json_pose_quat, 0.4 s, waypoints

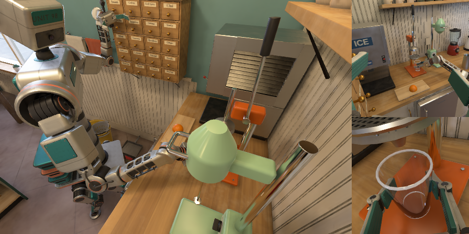R 687 -564 82, 90 -7 -43, -8 -100 0, 64. L 424 226 564, 35 -93 -7, -90 -32 -29, 144. Camera 307 -945 752, 31 70 -64, 92 -39 2
{"right": {"position": [0.687, -0.564, 0.082], "rotation": [0.020, 0.844, -0.035, 0.536], "gripper": 0.064}, "left": {"position": [0.424, 0.226, 0.564], "rotation": [0.300, 0.534, -0.500, 0.612], "gripper": 0.144}}

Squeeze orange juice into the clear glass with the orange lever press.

{"right": {"position": [0.718, -0.566, 0.077], "rotation": [0.021, 0.843, -0.036, 0.536], "gripper": 0.054}}
